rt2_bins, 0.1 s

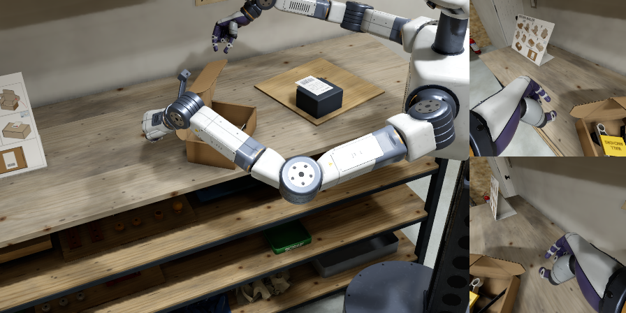R 748 -259 213, 10 61 -79, 98 -21 -3, 12, tips 15 28 124, 15 65 125, 6 43 74, -10 40 66, -21 39 59. L 758 231 214, 8 -61 -79, -99 -16 3, 12, tips 15 -28 125, 15 -65 125, 6 -44 75, -10 -40 67, -21 -39 60. Base. Camera 168 1437 1121, 24 -76 -61, -96 -28 -3

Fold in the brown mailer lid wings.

0 127 137 123 128 128 124 224 128 128 128 128 128 128 128 128 128 128 128 128 128 128 128 126 119 123 128 128 133 223 128 128 128 128 128 128 128 128 128 128 128 128 128 128 128 128 128 128
